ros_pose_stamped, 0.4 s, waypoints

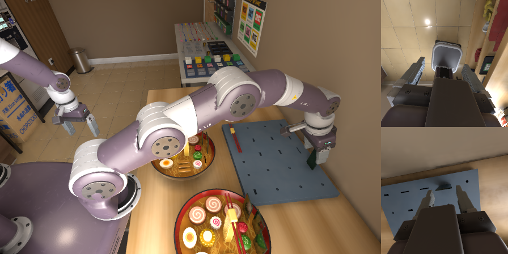R 291 -778 100, 7 -33 -94, -98 -20 0, 56. L 341 78 94, 0 0 -100, 0 -100 0, 94. Base. Camera -157 -418 594, 74 9 -67, 10 -99 -3
right_pose: {position: {x: 0.2909, y: -0.7777, z: 0.1005}, orientation: {x: 0.761, y: -0.625, z: 0.133, w: 0.108}}
right_gripper: {position: 0.0561}
left_pose: {position: {x: 0.3411, y: 0.0779, z: 0.0937}, orientation: {x: -1.000, y: 0.000, z: 0.000, w: 0.000}}
left_gripper: {position: 0.0940}
base: {forward: 0.0000, left: 0.0000, turn_left: 0.000}

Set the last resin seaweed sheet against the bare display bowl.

right_pose: {position: {x: 0.2913, y: -0.7781, z: 0.0861}, orientation: {x: 0.762, y: -0.625, z: 0.134, w: 0.108}}
left_pose: {position: {x: 0.3411, y: 0.0778, z: 0.0934}, orientation: {x: -1.000, y: 0.000, z: 0.000, w: 0.000}}
base: {forward: 0.0001, left: 0.0000, turn_left: 0.000}
